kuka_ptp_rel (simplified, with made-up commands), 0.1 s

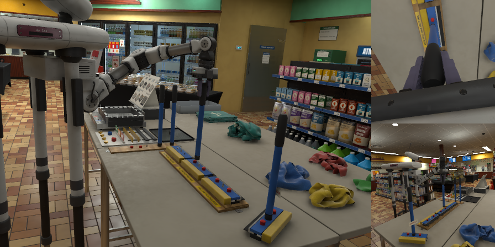R joints -8 118 81 81 63 103 -145, 662 -321 397, -1 1 -100, 93 -38 -1, 29. Torso joints 674. Base. Camera -419 -1160 583, 73 64 -24, 66 -74 6

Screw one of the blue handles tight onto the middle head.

PTP_REL {A1 0.35, A2 -0.02, A3 0.17, A4 -0.24, A5 0.05, A6 -0.04, A7 -0.05}
GRIP(0.0)
